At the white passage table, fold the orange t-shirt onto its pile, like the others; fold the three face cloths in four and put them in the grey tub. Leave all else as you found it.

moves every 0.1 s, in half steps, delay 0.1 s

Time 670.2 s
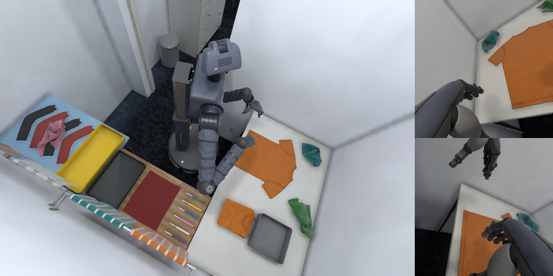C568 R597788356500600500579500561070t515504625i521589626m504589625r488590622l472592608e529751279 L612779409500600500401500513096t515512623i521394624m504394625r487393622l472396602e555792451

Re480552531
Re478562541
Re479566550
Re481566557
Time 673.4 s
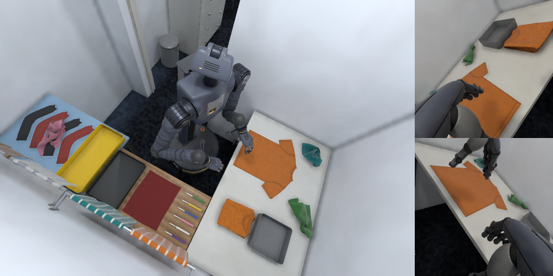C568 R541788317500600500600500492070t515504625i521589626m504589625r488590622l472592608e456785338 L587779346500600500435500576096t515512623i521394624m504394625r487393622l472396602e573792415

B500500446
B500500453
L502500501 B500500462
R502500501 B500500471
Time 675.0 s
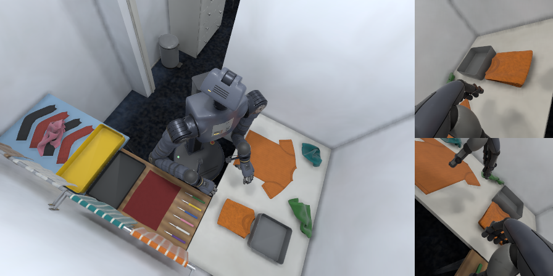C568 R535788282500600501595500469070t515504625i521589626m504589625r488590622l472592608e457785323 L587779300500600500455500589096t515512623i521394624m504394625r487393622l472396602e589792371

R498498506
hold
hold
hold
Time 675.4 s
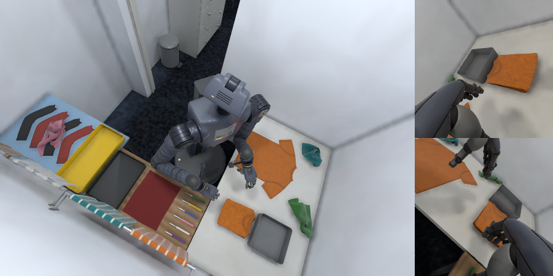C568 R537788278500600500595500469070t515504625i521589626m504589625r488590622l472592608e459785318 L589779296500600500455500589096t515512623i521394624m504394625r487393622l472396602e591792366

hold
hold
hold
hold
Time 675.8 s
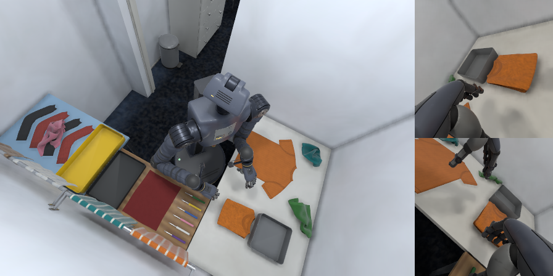C568 R537788278500600500595500469070t515504625i521589626m504589625r488590622l472592608e459785318 L589779296500600500455500589096t515512623i521394624m504394625r487393622l472396602e591792366

R508502507500498500500t500507500i500493500m500492500r500493500l500491501 L511502500500504500500t500493501i500507501m500508500r500508500l500505503e516500502
R519506513500496500500t500511500i500489500m500488500r500488500l500488501 L524504498500510500500t500489501i500512501m500512500r500512500l500509505e537502503
R530508522500492500500t500502500i500499500m500497500r500494500l500496500 L539506497500516500500t500488501i500513501m500512500r500512500l501509504e555502507
R539510532500490500500t501512499i500495499m500497499r500495500l500497500 L549508499500520500500t500488500i500511500m500512500r500512500l501510504e561500514
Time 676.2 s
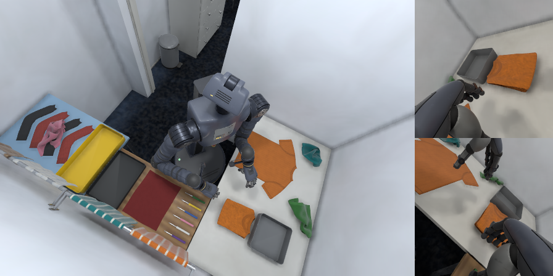C568 R539789280500600500595500470057t515510625i521582626m504582625r488583622l472583610e460785319 L591779296500600500458500591089t515505624i521402626m504401625r488401622l472400605e595792367

R545512540500488500500t500501500i500496500m500497500 L560508499500524500500t500488500i500511500m500512500r500512500l500508503e579496523
R550512544500486500500t500503500i500495500 L565510498500528500500t500488500i500510500m500512500r500512500l500510502e602488529
R552514545500486500500t500513498i500492499m500495499 L565514496500528500500t500498500i500499500m500501500r500505500l500506501e602482536
R551516542500486500500t500501500i500499500m500499500 L565516496499528502500t500487499i500505499m500503499r500505500l500506500e578482537
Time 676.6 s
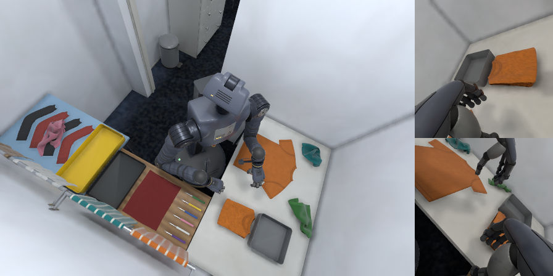C568 R548791288500600500598500479048t515515624i521578625m504578625r488578622l472580610e466788319 L603781296501600500476500597059t515490624i521417626m504417625r488416622l472413610e613791371

R547516541500486500500i500502500 L561516497499530502500t500498500i500503500m500504500l500501499
R545516540501486498500 L555518495500530500500t500497500i500505500r500504500l500503499
R545516540501486498500 L553520494500528500500t500496500i500503500m500501500r500502500l500502500
R543516539500486500500 L551520493500528500500t501478496i500511499m500504499
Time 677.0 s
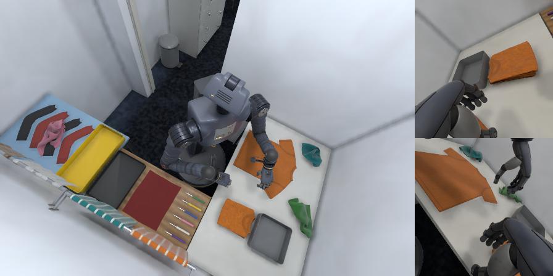C568 R559795298500600500599500490045t515517624i521577625m504577625r488578622l472580610e474790320 L617785295500600500498500600049t515485624i521420625m504421625r488421622l473418609e627787379

R544516537500486500500 L548520490498530499500t499500500i500501500m500501500
R542518537500486500500 L545520489498530499500t500507500
R540520536501486498500 L543522488500528500500t500512501
R540520536501488498500 L542524486500528500500i500499500
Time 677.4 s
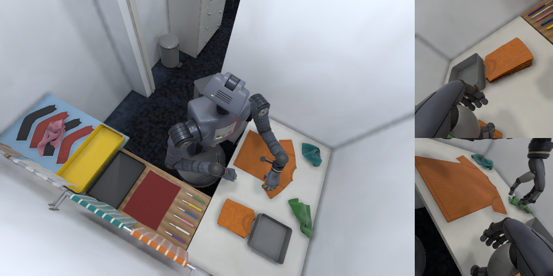C568 R569799306499600500600501501046t515517624i521578625m504577625r488578622l472580610e481792321 L628789293500600500521500598041t515479624i521424625m504422625r488422622l472420609e636783382

R541520539500488500500e522502491 L540528483500528500500
R543522539500488500500e520500480 L541530481500528500500
R543524539501488498500e517498470 L539534480500530500500
R541526539501486498500e518494458 L539538482500530500500
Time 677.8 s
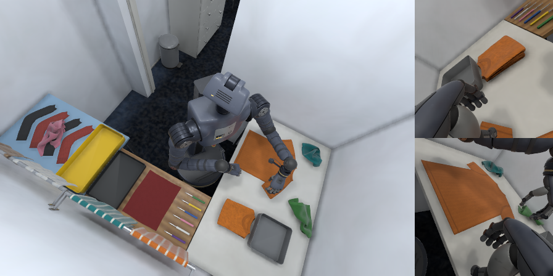C568 R578803315499600500599501510046t515517624i521578625m504577625r488578622l472580610e486793320 L637796289500600500541500591046t515484624i521423625m504422625r488422622l472420609e641780381

R537528537500488500500e521492461 L536540483498528499500
R537526537500488500500 L534542483498528499500
R536526537501488498500 L533544486500530500500
R534528534501488498500 L530544488500530500500
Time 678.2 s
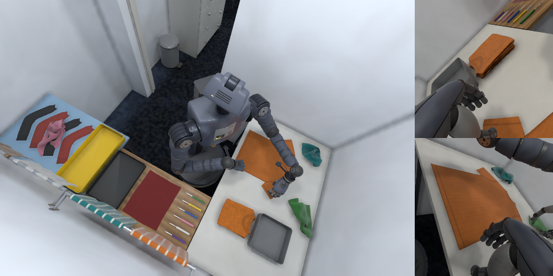C568 R587809323500600500598501520046t515517624i521578625m504577625r488578622l472580610e491792313 L646805285500600500561500579046t515484624i521423625m504422625r488422622l472420609e645777376

R529526530500488500500 L524542487500526500500
R523520524500490500500 L519536490500522500500
R517516517501494498500 L514528492498516499500
R513510511501496498500 L510518495499510497500
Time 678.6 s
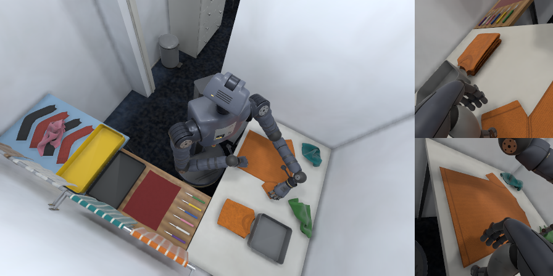C568 R594815330500600500596501529046t515517624i521578625m504577625r488578622l472580610e497792315 L651814283499600500576500565046t515484624i521423625m504422625r488422622l472420609e647774369

R506506507 L504508500501506498500
R501502503500498500500
L498500499
hold
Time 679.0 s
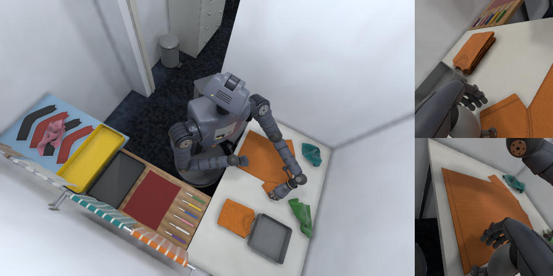C568 R595817332500600500595500531046t515517624i521578625m504577625r488578622l472580610e498792315 L653816282500600500579500561046t515484624i521423625m504422625r488422622l472420609e647773367

hold
hold
R500502500 L502504501
R500506500 L502508501499500502500
R500512500501500498500 L503510499499502502500
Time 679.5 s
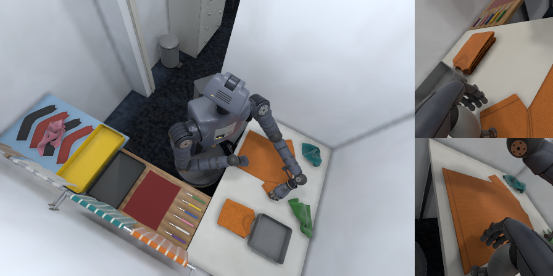C568 R595817332500600500595500531046t515517624i521578625m504577625r488578622l472580610e498792315 L653817282500600500579500561046t515484624i521423625m504422625r488422622l472420609e647773367

R502514501 L504514500
R502518501501500498500 L504518500497502501500
R501518503501500498500 L505520498497504501500
R501518503501500498500 L504518500499502502500
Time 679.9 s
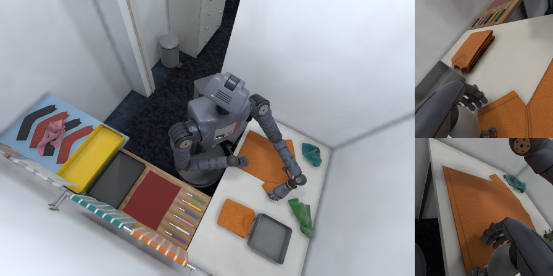C568 R596820332501600500595499531046t515517624i521578625m504577625r488578622l472580610e497792316 L654820282499600499580501560046t515484624i521423625m504422625r488422622l472420609e647774366

R502516501501500498500 L504516500499502502500
R502512501 L504512500
R502508501 L503506499
hold
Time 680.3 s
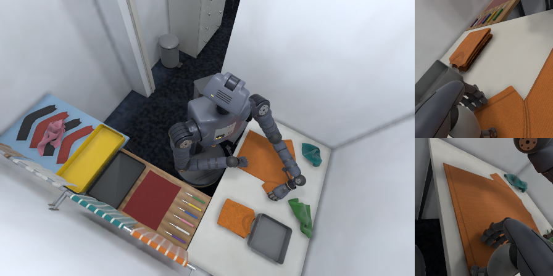C568 R596824332502600501595498531046t515517624i521578625m504577625r488578622l472580610e496792316 L655824282498600498581503559046t515484624i521423625m504422625r488422622l472420609e646774365

L500502500
R500500500
hold
hold
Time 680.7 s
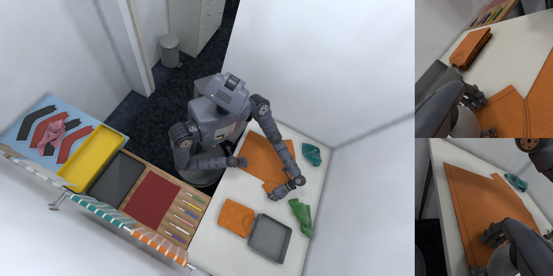C568 R596824332502600501595498531046t515517624i521578625m504577625r488578622l472580610e496792316 L655824281498600498581503559046t515484624i521423625m504422625r488422622l472420609e646774365

R500504500 L500502500
R500506500 L500506500
hold
hold
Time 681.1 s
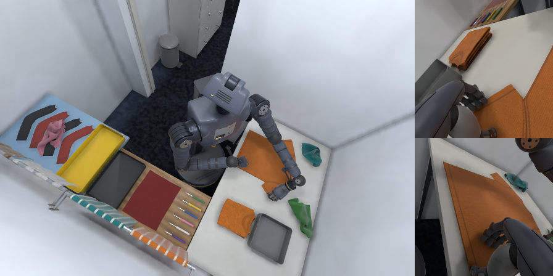C568 R596824332502600501595498531046t515516624i521578625m504577625r488578622l472580610e496792316 L655825281498600498581503559047t515484624i521423625m504422625r488422622l472420609e646774365

R502504501t500504500i500496500m500496500r500496500l500498500 L502502501t500496501i500504500m500504500r500504500l500503500
R504504501t500505500i500495500m500495500r500495500l500497500 L505502504t500495500i500505500m500505500r500505500l500504500
R506504502501500498500m500495500r500495500 L505502504t500495500i500505500m500505500r500505500l500504500
R506504502t500505500i500495500m500495500r500495500l500497500 L505502504t500495500i500505500m500505500r500505500l500504500
R506504502t500505500i500496500m500495500r500495500l500497500 L505502504i500505500m500505500r500505500l500504500
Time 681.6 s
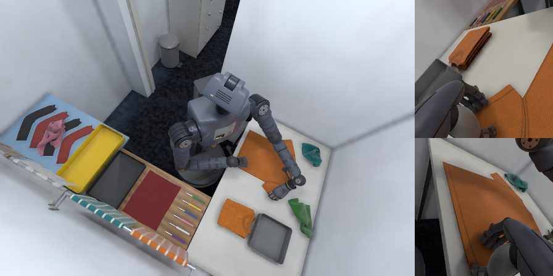C568 R597824332503600501595497531040t515518625i521573625m504573625r488574622l472577610e496792316 L655825282498600498581502559039t515481624i521427625m504427625r488427622l472424609e646773365

R506504500t500505500i500496500m500495500r500495500l500497500 L505502504t500496500i500505500m500505500r500505500l500504500
R506504500t500506500i500496500m500495500r500495500l500496500 L505502504t500496500i500505500m500505500r500505500l500505500
R504504501t500506500i500496500m500495500r500495500l500496500 L506502502t500496500i500505500m500505500r500505500l500505500
R504504501t500506500i500496500m500495500r500495500l500496500 L506502502t500496500i500505500m500505500r500505500l500505500
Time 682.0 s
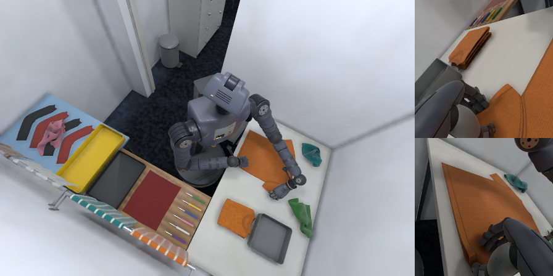C568 R598824333503600501595497531031t515521625i521568625m504566625r488567622l472573610e498792317 L656825283498600498581502559028t515476624i521433625m504433625r488433622l472429609e647773366

R506504502t500507500i500495500m500495500r500495500l500495500 L505502504t500496500i500505500m500505500r500505500l500506500
R506506500t501507499i500495500m500495500r500494500l500494500 L505504504t500496500i500506500m500505500r500505500l500506500
R506506500t501507499i500495500m500495500r500494500l500494500 L506504502t500496500i500506500m500505500r500505500l500506500
R506504502t500507500i500495500m500495500r500494500l500494500 L506504502t500495500i500506500m500505500r500505500l500506500
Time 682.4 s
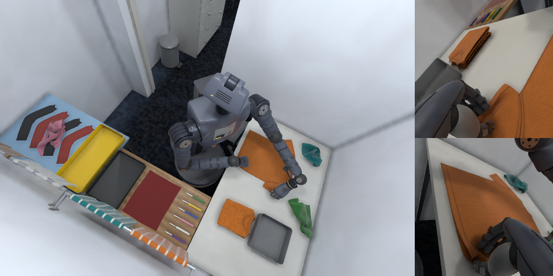C568 R599824333503600501595497531019t515527625i521562625m504560625r488561622l472567610e499792317 L657825283498600498581503559017t515471624i521439626m504439625r488440622l472436609e647773366

R506504502t500505500i500495500m500495500r500494500l501494500 L505504504t500495500i500507500m500505500r500505500l500506500
R506504500t500505500i500495500m500494500r500494500l501494500 L507504505t500495500i500507499m500505500r500506500l501506500
R506504500t500507500i500494500m500494500r500494500l500494499 L507504505t500495500i500508499m500505500r500506500l501506500
Ri500494500m500494500r500494500l500494499 Lt500494500i500507498m500506500r500506500l500506500
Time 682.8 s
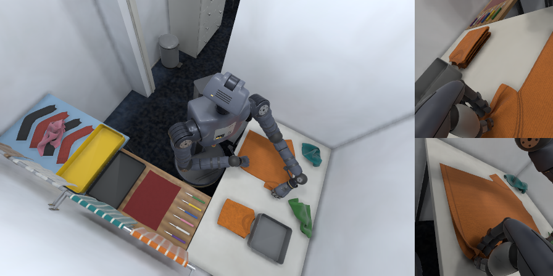C568 R601824333503600501595497531008t515533625i521557626m504554626r488553622l473559610e500792317 L658824284498600498581503559006t515467625i521446626m504445626r488446622l472444610e647773366

Rt500507499i500494499m500494499l500494500 Lt500494500m500506500r500505500l500505500
Rt500508499i500493498 Lt500493499m500506499
Rt500508499l500495500 Lt500488496i499507498m500504498
Rt501513496i499494498m500496498 Lt503470487i498516493m501508495
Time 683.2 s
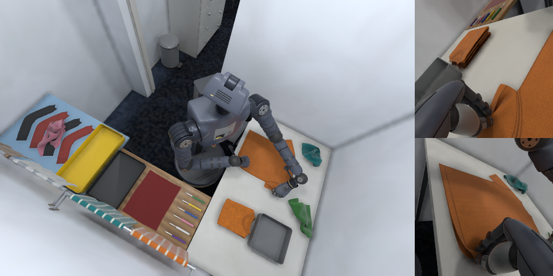C568 R601824334503600501595496531000t515537625i521551626m504549626r488547622l472552609e500792317 L659824284498600498581503559000t515464626i522449626m504450626r487453622l472450610e647773366

Rt504530486i498484493m501490495 Lt506456475i497525487m501512492
Rt507544474i497475488m502485492 Lt507454471i497528485m501514492
Rt508547470i498473485m502484491
Ri498473485
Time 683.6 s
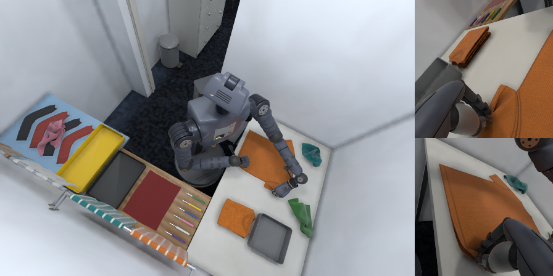C568 R601824334503600501595496531000t514539625i520551626m503549626r488547622l472549609e500792317 L659824284498600498581503559000t515461625i521449626m505450626r488453622l472451610e647773366

hold
Rt507546471
Lt507456472m501515491
hold
L500504500
R498502499499498502500 L500498500
R498498499499496502500 L502490501500498500500
R497492501499494502500 L501482503500494500500
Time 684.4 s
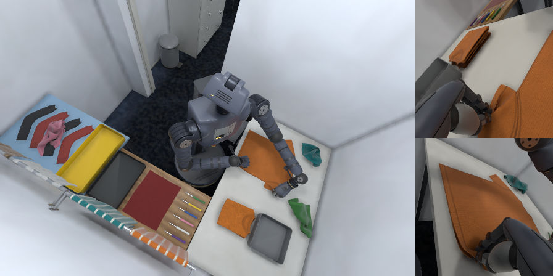C568 R601824334503600501595497531000t515540625i522551626m504549627r488547622l472549609e500792317 L659824284498600498581503559000t515458624i522448626m504450626r488453622l472451610e648773367

R497484501499490502500 L502472505501494498500
R499480504499488502500 L503466510501492498500
R499480504499488502500 L504466512503490499500
R499480504499488502500 L505468515503492499500
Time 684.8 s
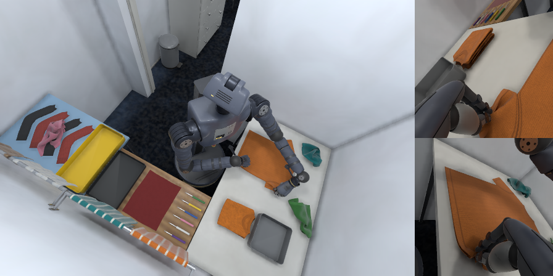C568 R601821334502600500593498538000t515540625i522551626m504549627r488547622l472549609e502792315 L659818286499600499578502563000t515458623i522448626m504450626r488453622l472451610e649773370

R498480506499486502500 L506466517501490498500
R498482506499482502500 L508470520501488498500
R500484506499480502500 L511472523500486500500i495530484
R499484508502478501500 L512476526500484500500
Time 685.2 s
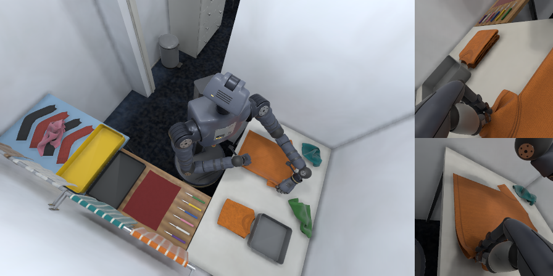C568 R600817335500600500588500548000t515540625i522551626m504549627r488547622l472549609e505790311 L661811290500600500573500569000t515458623i522448626m504450626r488453622l472451610e650772375

R500486511502478501500 L513480528500484500500e498504533
R500488511500480500500 L512482530500484500500m501516491
R502490511500482500500 L512484530502486501500
R502490511500482500500 L514484533500488500500
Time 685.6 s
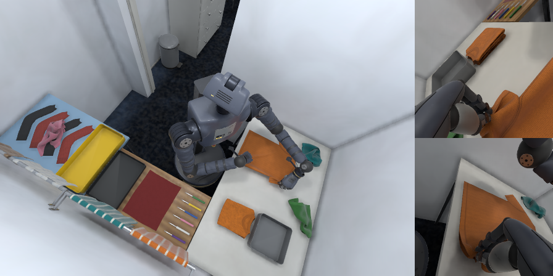C568 R600814337500600500579500562000t515540625i522551626m504549627r488547622l472549609e509789307 L663807296500600499564500577000t515458623i522448626m504450626r488453622l472451610e651772383

R501492513500484500500 L514488531500488500500
R502492511500486500500 L513490528500488500500
R501494509500488500500 L510492525500490500500
R502496507500492500500 L508494518
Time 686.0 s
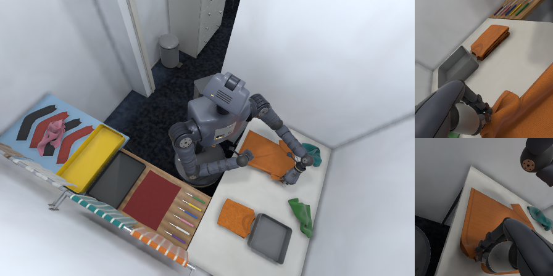C568 R601812340500600500570500571000t515540625i522551626m504549627r488547622l472549609e512787305 L667804303500600499556500583000t515458623i522448626m504450626r488453622l472451610e651772390

R500496504500494500500 L505496510502496501500
R499498502 L502498505
L499500502500500500500
hold
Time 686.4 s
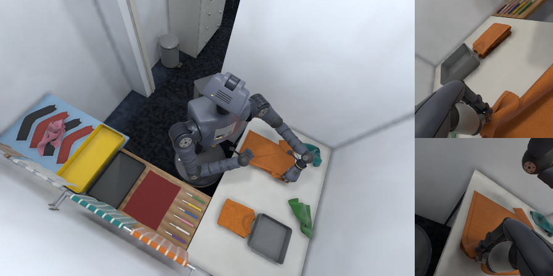C568 R601811341500600500567500574000t515540625i522551626m504549627r488547622l472549609e514787305 L668803305500600500553500585000t515457623i522448626m504450626r488453622l472451610e651771393

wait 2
R500500500
hold
L499500497 B500500501
R498500499 B500500503
R499500497500502500500 L498500495 B500500505
R499500497 L498500495500502500500 B500500508
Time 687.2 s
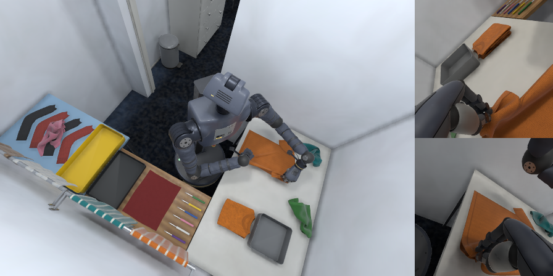C568 R601812341500600500567500574000t515540625i522551626m504549627r488547622l472549609e514787305 L668803305500600500553500585000t515457623i522448626m504450626r488453622l472451610e651771393

R497500497 L496500492 B500500510
R496500494500502500500 L493500489500502500500 B500500511
R496498492500504500500 L491500484500504500500 B500500512
R495498490500504500500 L490498481500504500500 B500500514
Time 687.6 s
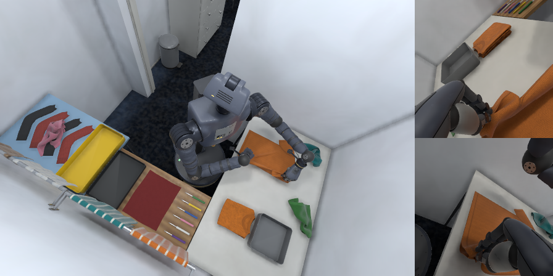C568 R602812342500600500566500575000t515540625i522551626m504549627r488547622l472549609e515787304 L669803307500600500552500585000t515457623i522448626m504450626r488453622l472451610e650771395

R493500489500504500500 L489498479500504500500 B500500515
R492502486500506500500 L487500476500506500500 B500500516
R492500486500506500500 L484500473500506500500 B500500518
R492500486500506500500 L485500471500506500500 B500500520
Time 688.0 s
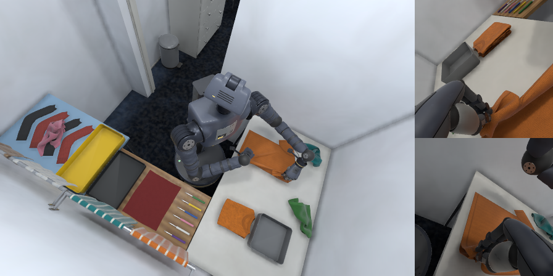C568 R602812342500600500565500576000t515540625i522551626m504549627r488547622l472549609e516787302 L669803308500600500552500586000t515457623i522448626m504450626r488453622l472451610e650772395

R493500485500506500500 L484500468498506499500 B500500520
R491500484500508500500 L483498466498506499500 B500500521
R491500484500508500500 L482500463500508500500 B500500522
R490500481500508500500 L480500463500508500500 B500500523
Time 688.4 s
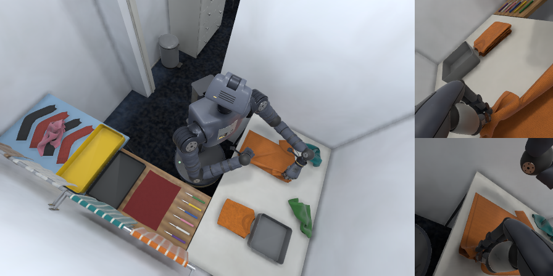C568 R602812343500600500565500576000t515540625i522551626m504549627r488547622l472549609e517787300 L670803310500600499550500586000t515457623i523448626m504450626r488453622l472451610e649772396

R491500479500508500500 L478498460500508500500 B500500523
R491500479500508500500 L478498460500508500500 B500500523
R491500479500510500500 L479500458500510500500 B500500524
R489500479500510500500 L479500458500510500500 B500500524
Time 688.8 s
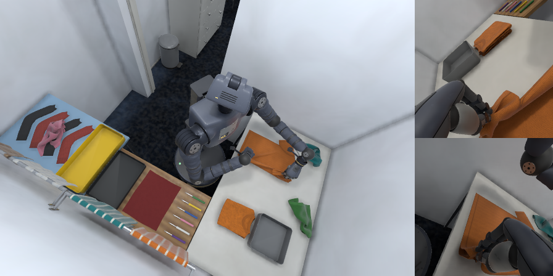C568 R602812343500600500564500577000t515540625i522551626m504549627r488547622l472549609e519788297 L670803310500600500550500587000t515457623i523448626m504450626r488453622l472451610e647772396

R488500481500508500500 L479500458500508500500 B500500524
R488500481500508500500e478504501 L477500458500508500500 B500500523
R491500479500510500500 L477498458498510499500 B500500523
R491500479500510500500 L479498458498510499500 B500500522
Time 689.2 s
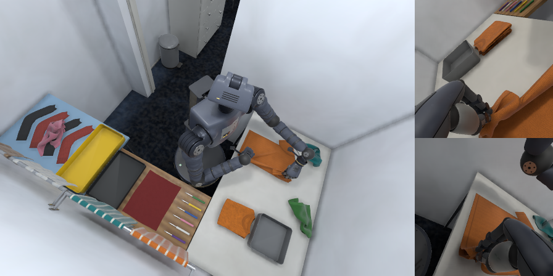C568 R602812344500600500564500577000t515540625i522551626m504549627r488547622l472549609e520788295 L670803311500600500550500587000t515457623i523448626m504450626r488453622l472451610e646772395

R491500479500508500500 L479500458500508500500 B500500521
R491500479500508500500 L479500458500508500500 B500500520
R490500481500508500500 L480500461500508500500 B500500520
R489500483500508500500 L481500465500508500500 B500500519
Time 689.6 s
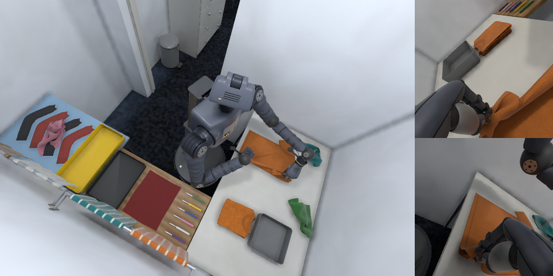C568 R602812343500600500564500577000t515540625i522551626m504549627r488547622l472549609e521788292 L670803310500600500550500587000t515457623i523448626m504450626r488453622l472451610e644771394

R491500484500508500500 L483498466500508500500 B500500518
R491500484500508500500 L485498467498508499500 B500500516
R491500484500506500500 L482500468498506499500 B500500514
R493500485500506500500 L483500470501506498500 B500500513
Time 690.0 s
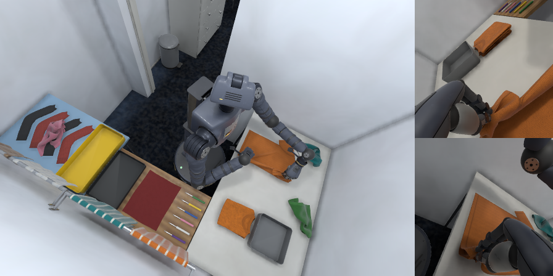C568 R602812343500600500565500576000t515540625i522551626m504549627r488547622l472549609e521788290 L670803310500600499551501586000t515457623i523448626m504450626r488453622l472451610e643770393

R494498487500506500500 L486500474500506500500 B500500512
R493498489500506500500 L489500477500504500500 B500500510
R495500490 L489500479500504500500 B500500508
R495500490500504500500 L490498481500504500500 B500500506
